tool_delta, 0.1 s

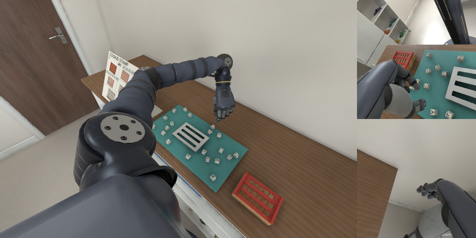R 475 181 -23, 0 100 0, 86 0 52, 96, tips 15 -12 123, 21 106 124, 4 106 125, -13 107 122, -28 104 102. L 171 478 459, 0 100 0, -8 0 100, 9, tips 15 -29 125, 15 -64 126, 6 -43 74, -10 -40 66, -22 -39 59. Base. Head 59 47. Camera 652, 0 73 68, 100 0 0

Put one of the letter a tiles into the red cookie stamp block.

R500500500 L492503523500500474501t500500500i500499500m500500499r500500500l500500500 B500500500 E500500
